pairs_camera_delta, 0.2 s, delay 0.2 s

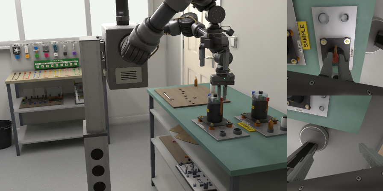R 293 -127 1395, 3 96 28, 64 19 -74, 110. L 397 13 1692, 3 96 27, -100 3 -2, 14. Base. Camera 666, -3 -96 -28

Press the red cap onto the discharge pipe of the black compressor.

R: position x=+0 y=+0 z=+0 | L: position x=+0 y=+10 z=+2 grip=-7 | base forward=+0 left=+0 turn_left=+0.0
